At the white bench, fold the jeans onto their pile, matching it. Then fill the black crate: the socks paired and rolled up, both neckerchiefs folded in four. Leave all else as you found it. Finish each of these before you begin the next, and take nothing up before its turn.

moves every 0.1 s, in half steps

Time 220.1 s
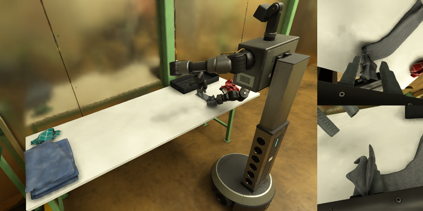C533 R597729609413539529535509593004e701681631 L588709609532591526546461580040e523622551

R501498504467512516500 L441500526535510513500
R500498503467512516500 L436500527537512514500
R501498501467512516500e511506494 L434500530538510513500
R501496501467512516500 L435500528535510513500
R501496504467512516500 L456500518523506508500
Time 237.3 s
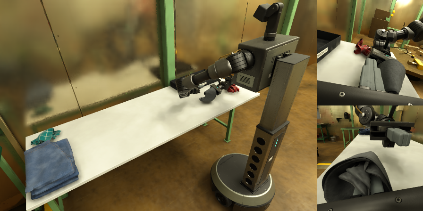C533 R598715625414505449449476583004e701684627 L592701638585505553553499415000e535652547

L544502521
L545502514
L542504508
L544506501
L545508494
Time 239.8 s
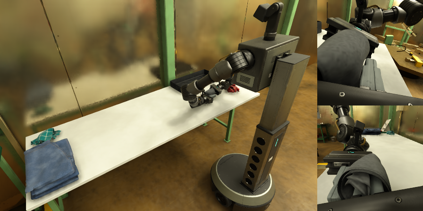C533 R598715625414505449449476583004e701684627 L616720622585505552553499415000e544664544

L493534513
L490530518
L486518525
L480508531
L479498533
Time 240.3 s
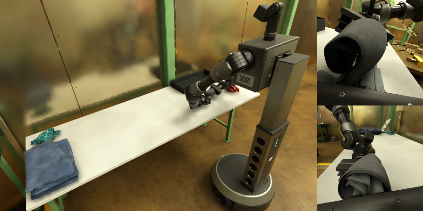C533 R598715625414505449449476583004e702684627 L613726628585505553553499415000e550669547

L480494531
L483492528
L484492524
L486492523
L486494523
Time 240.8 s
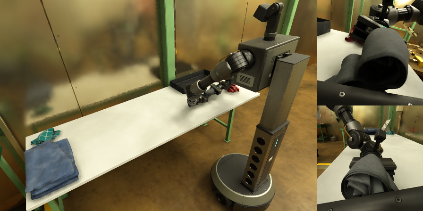C533 R598715625414505449449476583004e701684627 L609724635585505553553499415000e552668551

L487492524
L484492524
L483490528
L480488531
L482482530
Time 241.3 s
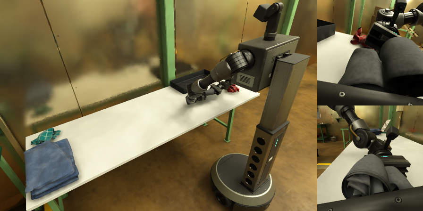C533 R598715625414505449449476583004e701684627 L605722641585505553553500415000e555667555

R501502499500500500500 L483476525
L492470514
L499464504
L501462496
L501462493
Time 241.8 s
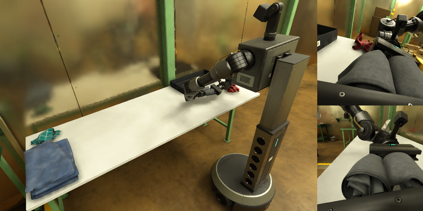C533 R598715625414505449449475583004e702684626 L603713644585505553553500415000e550662556

L503464492
L506468492
L504478496
hold
hold
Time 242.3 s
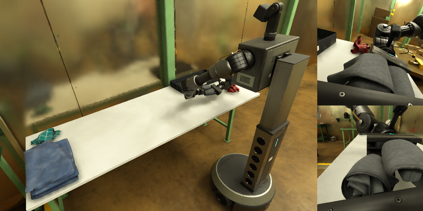C533 R598715625414505449449476583004e702684626 L604708642585505553553499415000e544658554

hold
hold
hold
L500500497
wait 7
L503486494
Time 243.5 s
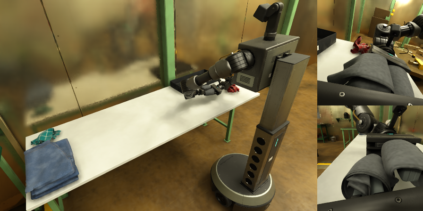C533 R598715625414505449449476583004e702684626 L604708642585505553553499415000e544658554

L507474487
L511474480
L516484473
R500500500 L518494470
L520502469
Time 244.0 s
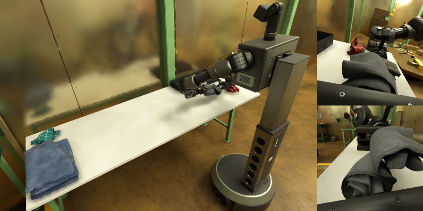C533 R598715624414505449449475582004e702684626 L606704638585505553553500415000e539654551

L520508472
L517508475
L516506476
L513506479500500500514
L508506486
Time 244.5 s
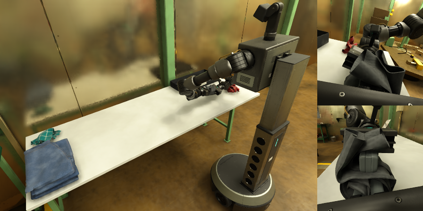C533 R598715624414505449449475582004e702684626 L611705631585505553553500415000e538655547

hold
hold
L500500500500500500514
hold
hold
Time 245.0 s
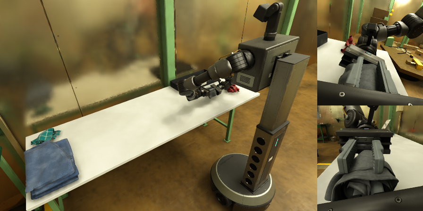C533 R598715625414505449449476583004e701684627 L612705630585505553553500415028e538655547

hold
L499500501500500500514
L497502503499500501500
L499502504499500501515
L497502506499500501500
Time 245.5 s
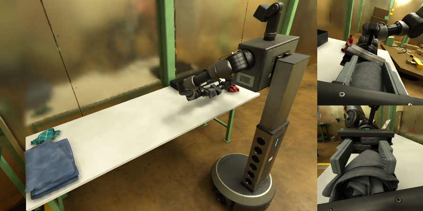C533 R598715625414505449449476583004e701684627 L611706631585506553553500415056e537655547

L497502506500500503508
L496504504499500504500
R500500500 L497508503497500503508
L494512503496500504500
L496516501497500506500
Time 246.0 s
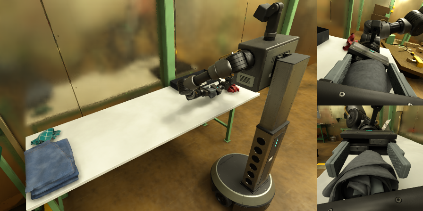C533 R598715625414505449449476583004e702684627 L610707632585509552553499415072e538655548

L496520501497500506500
L494524500496500507500
L494524500494500508500
L494522497494500508497
L496522496494500508508
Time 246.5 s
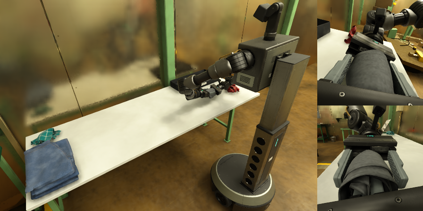C533 R598715625414505449449476583004e701684627 L609713632584516552553499415072e538654550

L494520497496500510506
L496516499496500510500
L497512497494500508500
L497508497
hold
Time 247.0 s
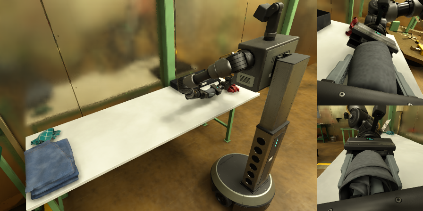C533 R598715625414505449449476583004e701684627 L608717631583524551553500415068e537652551

hold
hold
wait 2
R500500500496500499500 L501500501511500508497
R500500500493500496500 L500500503524500516500
R500498500493500496500 L499498501531500520500
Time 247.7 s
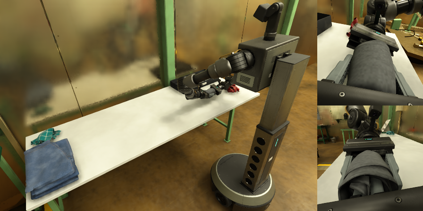C533 R598715625414505449449478583004e701684627 L608717631581524553552509415068e537652551

R501498499493500496500 L499500499531500520500
R501500499493500496500 L499500501531500520500
R501500499493500496500 L501500501531500520500
R500500500492500494500 L500498503531500520500
R500500500492500494500 L500498500531500520500
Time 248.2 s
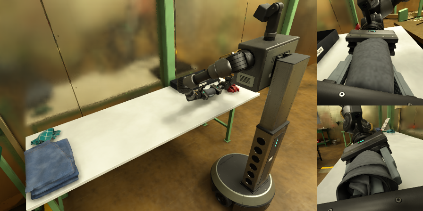C533 R598715625414505449448485584004e701684626 L608717631577522559548541422065e537653550

R500500500493500496500 L499498501531500520500
R500500500493500496500 L500500500530500518500
R500500500493500496500 L499500501531500517500e506506503
R500500500492502494500 L500498500533500518500
R500500500492502494500 L500498500531500520500
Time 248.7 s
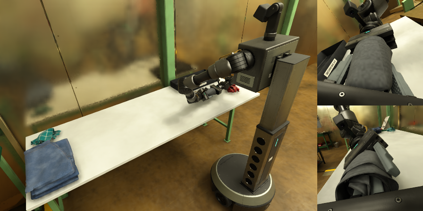C533 R598715625414505449448492585004e701684626 L607716632574518565539568438065e538654550

R500500500493500496500 L501498501528500517500
R500498500 L500500500518500513500
hold
hold
hold
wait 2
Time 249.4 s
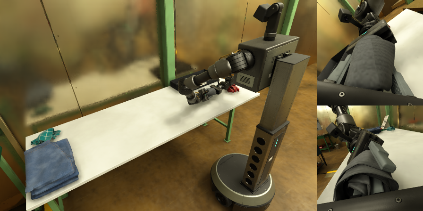C533 R598715625414505448448496585004e700684626 L607716632572515567532579448065e539655550

hold
L497500497501500499523
L493500496501500499539
L492500494500500500500
L493498496497500500500
L496500496487500493500
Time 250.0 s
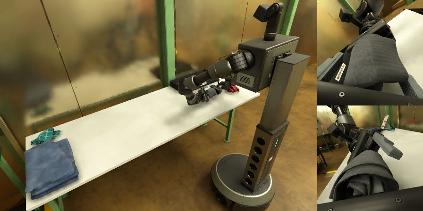C533 R598715625414505448448496585004e700684626 L606716631572515567533578447104e538655549

L499500499476500484500
L500500500470500482500
L500502500469500480500
L500502497469500480500
L500500497469500480500
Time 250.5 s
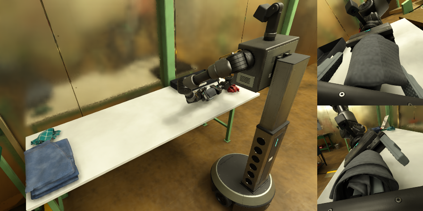C533 R598715625414505448448496585004e700684626 L606717631575520563543557430104e537653549

L501500499470500482500
L501500499470500482500
L501500499469500480500
L501500499469500480500
L501500499469500480500
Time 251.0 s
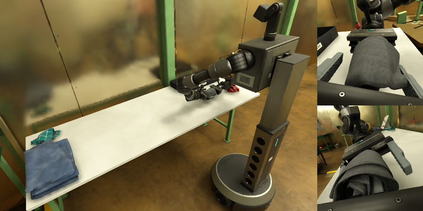C533 R598715625414505448448496585004e700684626 L606717630579523557551528419104e536652549

L501500499470500482500
L501500499470500482500
L501500499469500480500
L501500499469500480500
L501500499469500480500
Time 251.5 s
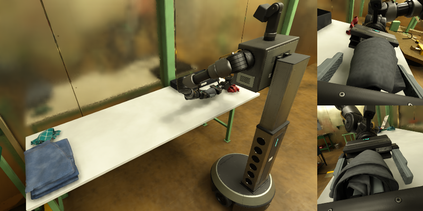C533 R598715625414505448448496585004e700684626 L606717630582524551553499415104e536652550

L501498499469500480500
L500500497470500482500
L500500497470500482500
L501500499469500480500
L501498499469500480500
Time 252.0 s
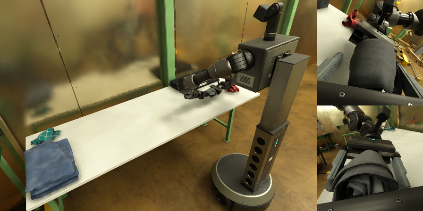C533 R598715625414505448448496585004e700684626 L606717629587522544550464421104e538653550

L501498499469502480500
L501498499469502480500
L503498500469500480500
L501500499470500482500
L501498499470500482500
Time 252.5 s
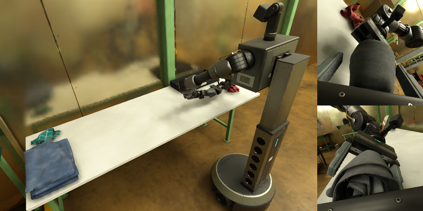C533 R598715625414505448448496585004e700684626 L607716629591518538540436434104e540655552

L500498500470500482500
L501498499469500480500
L501500499469500480500
L500498500472500483500
L500498500482500490500
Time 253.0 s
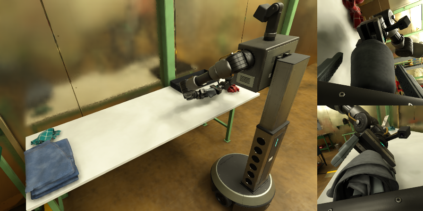C533 R598715625414505448448496585004e700684626 L607716629593513534529417453104e543658553

hold
L501500499499500499500
hold
hold
L501498501500500500488
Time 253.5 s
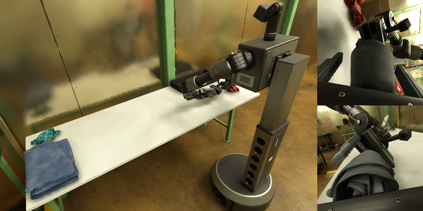C533 R598715625414505448448496585004e700684626 L607716629594512533526413458104e544658553

L503498500500500500476
L504496501
L506496500501500501464
hold
L503496500500500500490
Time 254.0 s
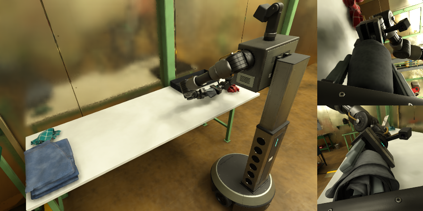C533 R598715625414505448448496585004e700684626 L608715629593512533526413457066e543658553

L503496500500500500490
L504496501500500500490
hold
L503498500
hold
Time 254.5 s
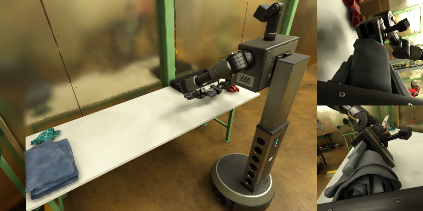C533 R598715625414505448448496585004e700684626 L608715629593512533526413458057e543658553

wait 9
R500502500499500499510
R500502500499500499505
hold
hold
R501500501
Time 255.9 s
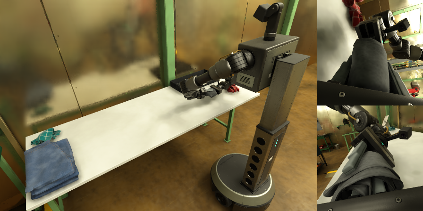C533 R598715625415505448448496585008e700684626 L608715629593512533526413458057e543658553

R506500503
R510500507
R514500511
R518500513
R520500514
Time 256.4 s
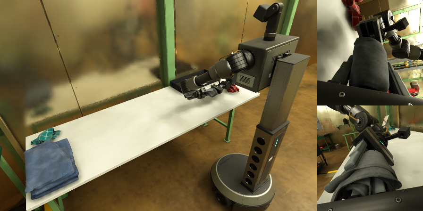C533 R601715626415505448448496585008e702684626 L609715629594512533526413458057e543658553

R520500514
R520500514
R518500513
R517498511
R513498510
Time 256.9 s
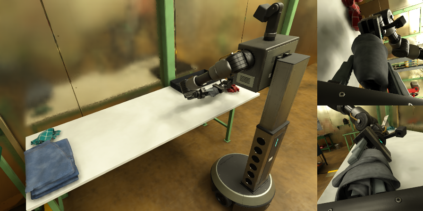C533 R605715629415505448448496585008e705684628 L609715629594512533526413457056e543658553

hold
hold
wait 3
R503500500500500500495
hold
hold
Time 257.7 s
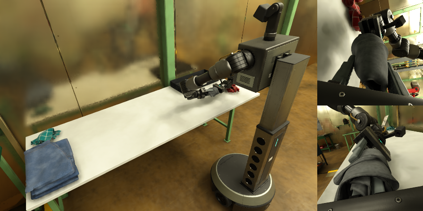C533 R606715629415505448448496585006e706684628 L609715629594512533526413458056e543658553

R500500500
hold
hold
R500498500500500500490
hold
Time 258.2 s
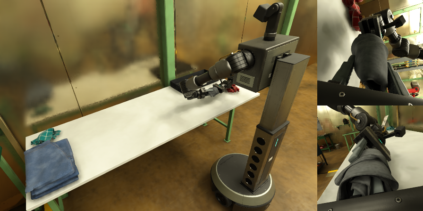C533 R606715629415505448448496585004e706684628 L609715629594512533526413458056e543658553

hold
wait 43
R499500499 L500500500500500500504
R493500496
R486500492
R483500489
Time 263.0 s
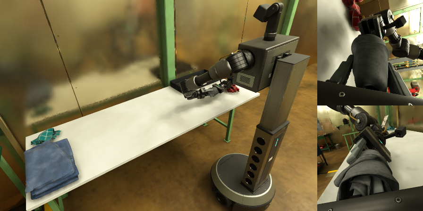C533 R604715628414505448448497585004e705684628 L609715629594512533526413458060e543658553

R483500489
R483500489
R484500490
R484502490
R486502492
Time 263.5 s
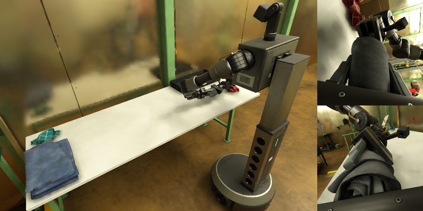C533 R600715626415505448448496585004e702684626 L608715629594512533526413458060e543658553

R487500493
R492500494
R496500496
hold
hold
L501500501500500500516
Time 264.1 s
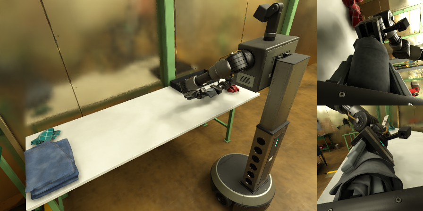C533 R598715625414505448448496585004e701684626 L608715629593512533526413458060e543658553

hold
hold
hold
L500500497500500500508
L493500493
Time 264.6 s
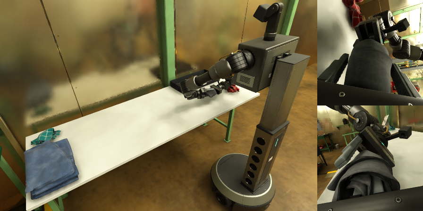C533 R598715625414505448448497585004e701684626 L609715629594512533526413458084e543658553

L482500487
L470500482
L463498477
L462498476
L463500477
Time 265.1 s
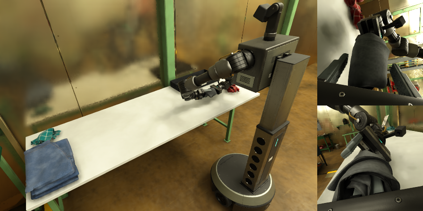C533 R598715625414505448448497585004e700684626 L601715625593512534526413458084e539656549

L479500484
L490500493
hold
hold
hold
L500500500500500500482
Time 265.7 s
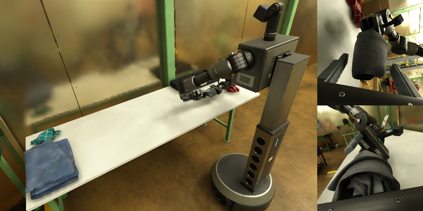C533 R598715625414505448448497585004e701684626 L598715623594512533526413458084e538656547

hold
hold
hold
L501500501500500500486
hold
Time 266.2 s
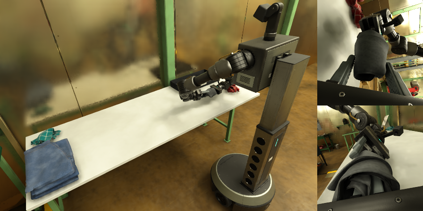C533 R598715625414505448448497585004e701684626 L598715623593512533526413458053e538656548

hold
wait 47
L501498499500500500490
L501498499500500500490
L500500500500500500490
hold
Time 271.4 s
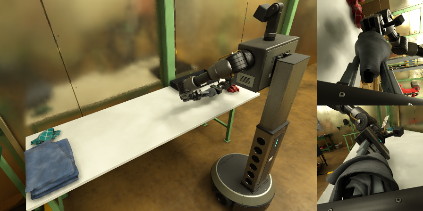C533 R598715625415505448448496585004e701684626 L598715623593512534527413458040e538656547

hold
L501498499501500499490
L501498499501500499490
L503496500501500499495
hold
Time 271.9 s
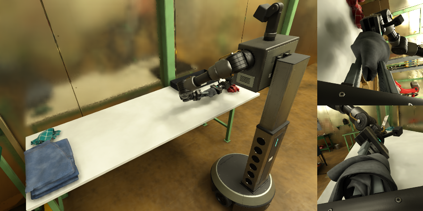C533 R599715625414505448448496585004e701684626 L598715622593512534527413458031e538656547

L504498501
hold
L506498503500502500490
L504498501500502500490
L504500501500500500496
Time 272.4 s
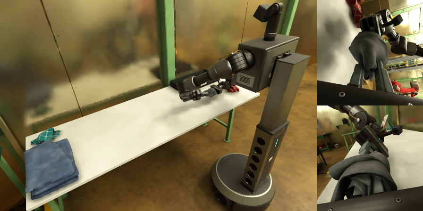C533 R599715625414505449449497586004e701684626 L598715622594512533526413458020e538656547

hold
hold
hold
L506502503501500501491
hold
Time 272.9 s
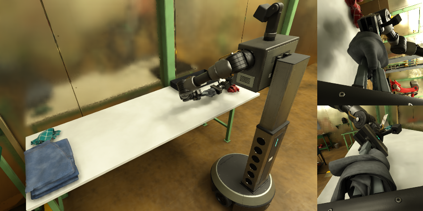C533 R599716626414506449449497586004e701684626 L598714622594512533526413457011e538656547

L503504503499500501495
L503504503499500501495
hold
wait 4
R496492493499498501510
R496492493499498501508
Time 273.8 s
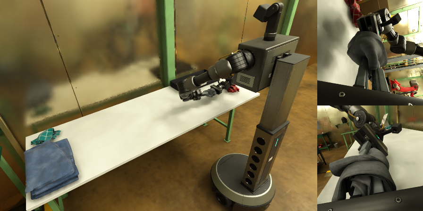C533 R599716626414507449449497586004e701684626 L598714622594511533525413457008e538656547

hold
hold
R496492490510498510500
R496492490535496527500
R496492490561494541500
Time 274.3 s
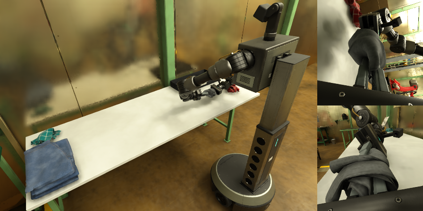C533 R599716626414506450450477583011e702684626 L598714622594511532525413457008e538656548

R496494490574492548500
R497494492576492548500
R497496492576492548500
R499496490576494548500
R499496490576492548500
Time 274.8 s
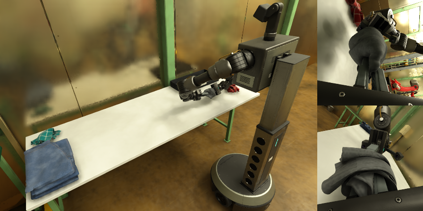C533 R599715626414506450469415543013e705683629 L598715622594512532526413457008e538656548

R497498489576492548500
R497498489576492548497
R499500490567494541509
R499500490538496524490
hold
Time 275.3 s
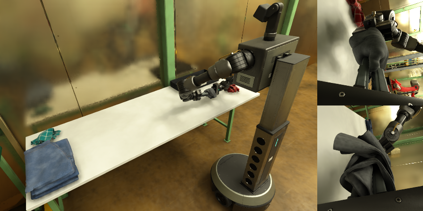C533 R599715626414505449498400495005e708681633 L598715622594512532526413457007e538656548

hold
R497500492500498500508
hold
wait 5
L503500506500498500500
hold
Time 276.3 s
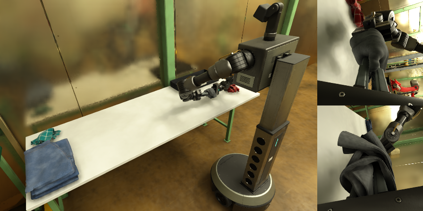C533 R599715626414505449497400495012e708681633 L598715622594512533526413457008e538656547

R497498492500498500497
R499498493
R503498494
R506500497
R507500499e510496507
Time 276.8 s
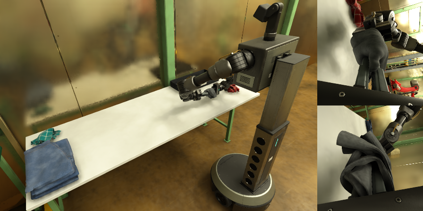C533 R600715626414505449497400495008e708681633 L598715622594512533526413457007e538656548

R510500501e511496508
R513498504e511496506
R514498506
R516498507
R514498508
